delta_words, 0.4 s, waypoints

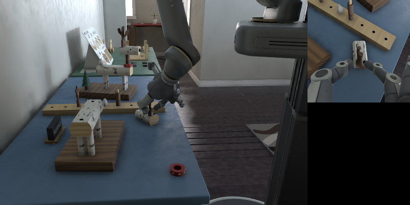R -6 366 896, -32 79 51, 82 -4 58, 27, tips 0 -26 176, 30 121 160, 0 24 178, -30 122 158. Camera 438, 0 36 93, 100 0 0

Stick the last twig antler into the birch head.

R right 7 up 73 near 13 ccw 1 open 1t500499500i500504496m500501500r500502499
